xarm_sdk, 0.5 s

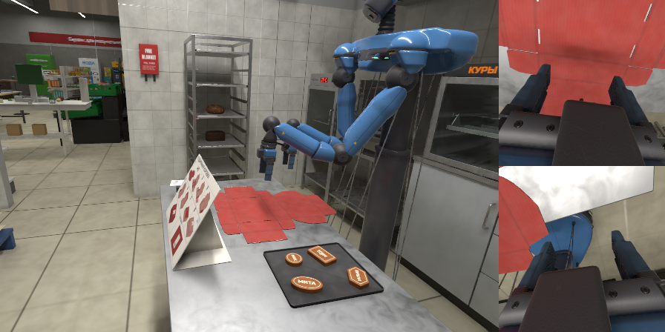R 330 -258 927, 5 0 -100, 0 -100 0, 80. L 545 38 979, 6 -3 -100, 0 -100 3, 85. Base. Camera 890 1221 1398, -21 -93 -30, -98 21 4
right.set_servo_cartesian([329.6, -257.7, 926.8, -179.7, -3.0, 0.0])
right.set_gripper_position(725)
left.set_servo_cartesian([545.3, 37.9, 979.5, 178.5, -3.5, 0.1])
left.set_gripper_position(765)
base.move(0.0, 0.0, 0.0)

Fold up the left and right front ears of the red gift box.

right.set_servo_cartesian([443.6, -234.8, 949.7, -177.9, -7.2, 0.2])
right.set_gripper_position(575)
left.set_servo_cartesian([616.1, 120.0, 990.8, 176.5, -3.3, 1.0])
left.set_gripper_position(499)
base.move(0.0, -0.2, 0.0)
